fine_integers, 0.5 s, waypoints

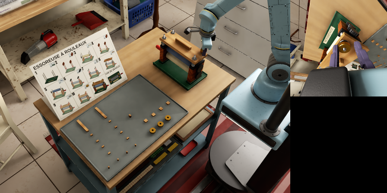R 407 101 209, 0 0 -100, -68 73 0, 36. Base. Camera -170 1056 1168, 45 -43 -78, -69 -72 0
40652,10126,20909,-11557,29203,-38,3608,0,0,0

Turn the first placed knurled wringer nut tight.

41439,11056,20906,-21226,23135,-28,3607,1,16,1
